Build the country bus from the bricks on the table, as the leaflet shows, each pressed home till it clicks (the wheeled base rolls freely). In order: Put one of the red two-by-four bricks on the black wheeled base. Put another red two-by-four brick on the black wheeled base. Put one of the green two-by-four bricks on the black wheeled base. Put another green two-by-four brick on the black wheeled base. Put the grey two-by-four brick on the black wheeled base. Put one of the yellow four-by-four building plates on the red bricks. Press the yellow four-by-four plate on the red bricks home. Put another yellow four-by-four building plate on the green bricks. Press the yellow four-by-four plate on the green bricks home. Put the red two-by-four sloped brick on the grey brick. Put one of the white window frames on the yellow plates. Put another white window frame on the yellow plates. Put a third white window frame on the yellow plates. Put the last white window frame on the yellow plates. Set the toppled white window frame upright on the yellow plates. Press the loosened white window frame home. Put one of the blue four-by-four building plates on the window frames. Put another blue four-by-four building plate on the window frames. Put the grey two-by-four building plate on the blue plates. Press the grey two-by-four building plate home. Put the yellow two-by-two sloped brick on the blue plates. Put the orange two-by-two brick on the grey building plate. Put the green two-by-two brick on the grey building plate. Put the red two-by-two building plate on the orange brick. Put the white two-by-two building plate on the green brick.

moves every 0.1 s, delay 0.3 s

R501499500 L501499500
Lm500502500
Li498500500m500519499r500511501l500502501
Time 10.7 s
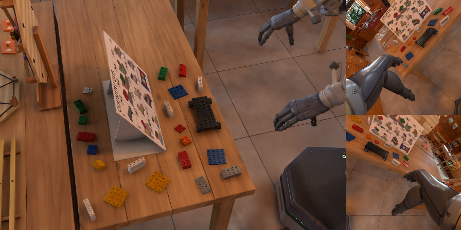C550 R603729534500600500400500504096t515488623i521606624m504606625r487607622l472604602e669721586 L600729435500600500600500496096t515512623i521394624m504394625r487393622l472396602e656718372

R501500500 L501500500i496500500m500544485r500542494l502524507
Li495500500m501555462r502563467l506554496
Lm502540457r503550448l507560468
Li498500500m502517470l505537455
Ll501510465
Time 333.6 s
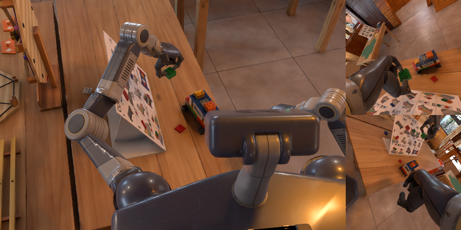C550 R582732424500600500418500558007t518531607i518563607m507543574r490540566l479539560e651734382 L502719479500600500423500437016t517475607i518434607m507455562r490457556l478459551e444700404

L540533500500508499500
L536531500500507499500
L529529499501505500500
L519523499
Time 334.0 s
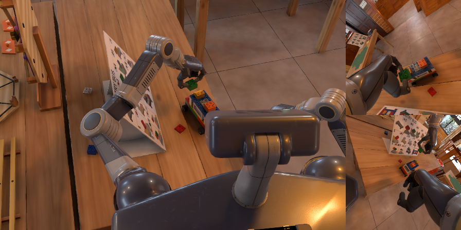C550 R582732424500600500418500558007t518531607i518563607m507543574r490540566l479539560e651734382 L523736480500600500414500449016t517475607i518434608m507455562r490457556l478459551e455708410

L510516499500501500500
L503508499
hold
L499499499501500499500
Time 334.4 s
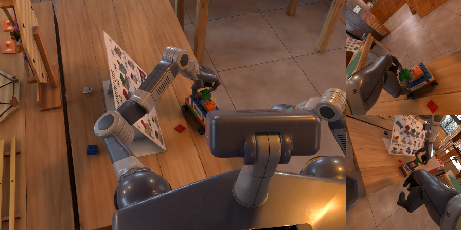C550 R582733424500600500418500558007t518531607i518563607m507543574r490540566l479539560e651734382 L532746480499600500412500453016t517475607i518434608m507455562r490457556l478459551e460712412

hold
hold
L499499501498501499500
L499501503497501498500
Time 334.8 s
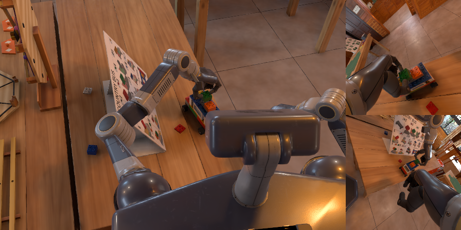C550 R582733424500600500418500558007t518531607i518563607m507543574r490540566l479539560e651734382 L533747480500600500412500453016t517475607i518434608m507455562r490457556l478459551e461714412

L499507502498501499500
L499514499499500500500
L499512498
L499507498
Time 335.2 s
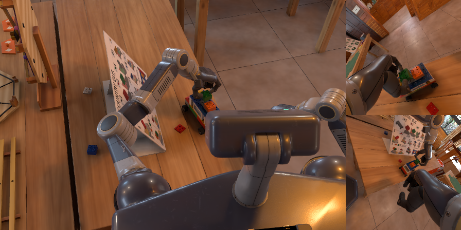C550 R582733424500600500418500558007t518531607i518563607m507543574r490540566l479539560e651734382 L533748481502600498411500454016t517475607i518434608m507455562r490457556l478459551e462714412

L500502498
L500501498
L500502498e499498500
L500504498
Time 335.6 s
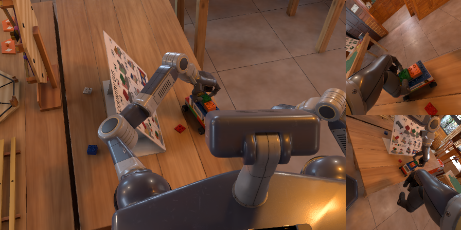C550 R582733424500600500418500558007t518531607i518563607m507543574r490540566l479539560e651734382 L532752481502600497411500454016t517475607i518434608m507455562r490457556l478459551e463716411

L499505499
L499508499
L499510500
L499510500500500500500
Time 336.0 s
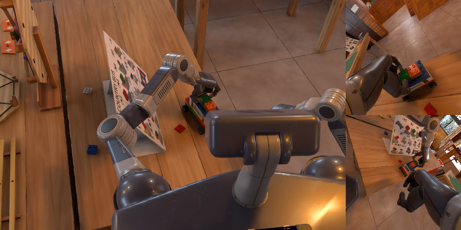C550 R582732424500600500418500558007t518531607i518563607m507543574r490540566l479539560e651734382 L533753480502600497411500454016t517475607i518433608m507455562r490457556l478459551e462716411

L500509499499500501500
L500508499498500502500
hold
L500506499
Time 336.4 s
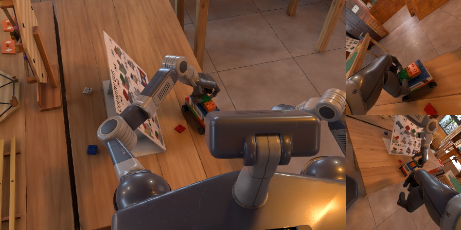C550 R582732424500600500418500558007t518531607i518563607m507543574r490540566l479539560e651734382 L532754480502600498411501454016t518475606i518433608m507455562r490457556l478459551e462717411

hold
hold
Lt499491497i502512494l500499500
L500502499t500496499i501506498
L500500499t500501500i500500501l500501500
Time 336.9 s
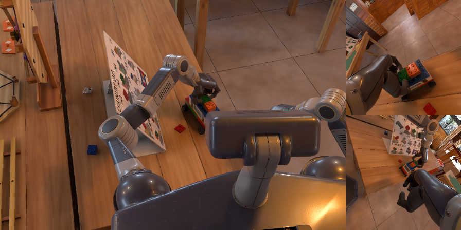C550 R582732424500600500418500558007t518531607i518563607m507543574r490540566l479539560e651734382 L532755480501600496411499454016t518475606i518433608m507455562r490457556l478459551e463716411

L500499499t500502500i500499500l500501500
Lt500503500i500497500
L500499498t499504500i499496499
Lt498507501i499491500m500501503r500501502l501500501
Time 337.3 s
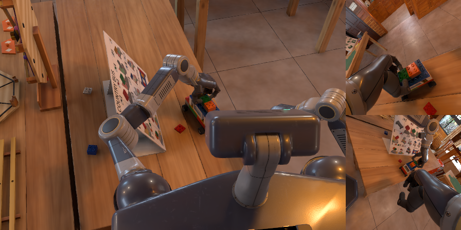C550 R582733424500600500418500558007t518531607i518563607m507543574r490540566l479539560e651734382 L532755481501600496411499454018t518477607i518433609m507455562r490457556l478459551e463716412

L500497499t499505500i499493500m500501506r500503504l501501503
L500493499t499502500m500500507r500502506l501503504
L499485499m500500506r500501504l500501505
L499478498m500500506
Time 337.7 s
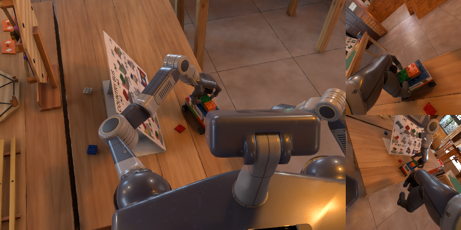C550 R582732424500600500418500558007t518531607i518563607m507543574r490540566l479539560e651734382 L533755480500600496411498454026t516482607i517426608m507456564r490458557l478459552e463716412

L497471497500498500500r500500502l500500502
L494465496500496500500r500500502l500500502e494481502
L491460495501492500500r500500502e489478500
L489457494501488500500r500500502l501500502
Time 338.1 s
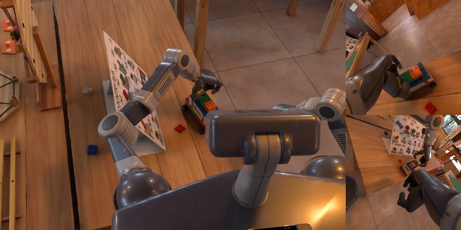C550 R582733424500600500418500558007t518531607i518563607m507543574r490540566l479539560e651734382 L533747480500600496411498454028t516483607i517423608m507456573r490460562l478461557e463714412

L489456493500484500500r500500502
L488457493500482500500
L488457493500482500500e490473497
L488457493500482500500e492469496
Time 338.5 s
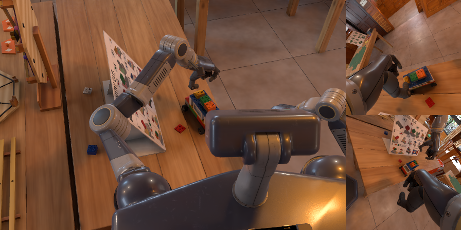C550 R582732424500600500418500558007t518531607i518563607m507543574r490540566l479539560e651734382 L529730479501600497419499441028t516483607i517423608m507456574r490460565l479461559e459705412

L486457492500481501500
L485458491500481501500
L483458490500482500500
L480466488500482500500
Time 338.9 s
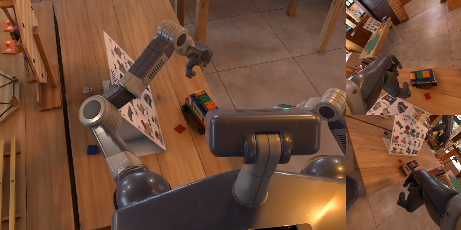C550 R582733424500600500418500558007t518531607i518563607m507543574r490540566l479539560e651734381 L524711476501600497438499421028t516483607i517423608m507456574r490460566l479461560e454693410

L479492488500482500500
L481521490500482501500e483503490
L486538493500482501500
L491543495500481500500
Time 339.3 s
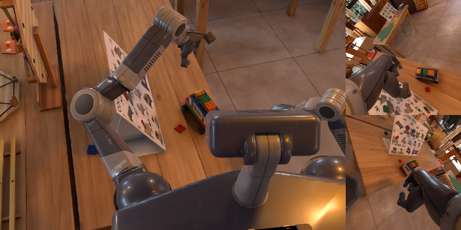C550 R582732424500600500418500558007t518531607i518563607m507543574r490540566l479539560e651734382 L516696472502600498463499407028t516483607i517423608m507456574r490460566l479461560e451682407

L495544496500481500500
L497544497500482501500e498515501
L498544497500482501500e502513503
L498544498500482501500e505516505
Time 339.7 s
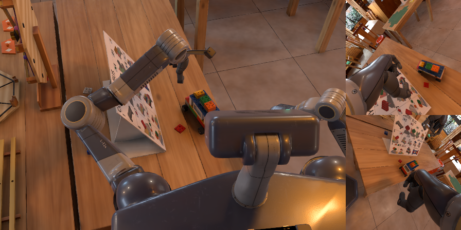C550 R582732424500600500418500558007t518531607i518563607m507543574r490540566l479539560e651734382 L510712469502600499491499400028t516483607i517423608m507456574r490460566l479461560e444687404

L498545498501481500500e507518506
L499544498501481500500e508516507
L499544498500482501500
L499544499500482501500
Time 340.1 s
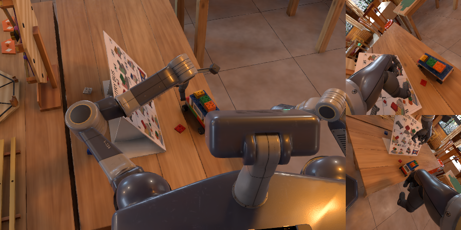C550 R582732424500600500418500558007t518531607i518563607m507543574r490540566l479539560e651734382 L510732469501600499518499402028t516483607i517423608m507456574r490460566l479461560e445693405

L499544499500481500500
L499544498500481500500e517521507
L499544499500482501500e518520506
L499542499500483501500e519522505
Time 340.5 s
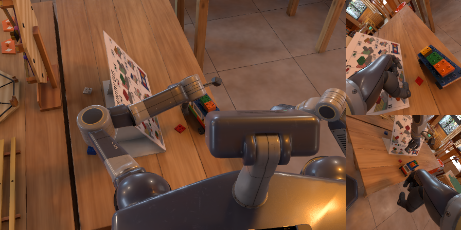C550 R582732424500600500418500558007t518531607i518563607m507543574r490540566l479539560e651734382 L509752469501600500545500411028t516483607i517423608m507456574r490460566l479461560e450702408

L500538499500486500500e517522503
L500532499500489500500e514517502
L499524499501493500500
L499517498501496500500
